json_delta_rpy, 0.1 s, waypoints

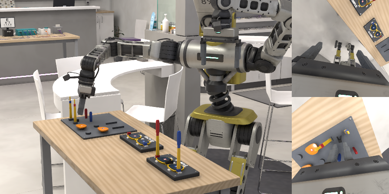R 398 -469 45, 14 -15 -98, -75 -66 -1, 19. L 437 174 311, 0 0 -100, 0 -100 0, 110. Camera 1989 790 583, -84 -49 -23, -51 86 0

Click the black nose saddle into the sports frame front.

{"right": {"position": {"x": -0.1, "y": -0.1, "z": -5.0}, "rotation": {"roll": -0.1, "pitch": -0.1, "yaw": 0.1}}, "left": {"position": {"x": 0.3, "y": -0.7, "z": -0.2}, "rotation": {"roll": 0.0, "pitch": 0.0, "yaw": 0.5}}}
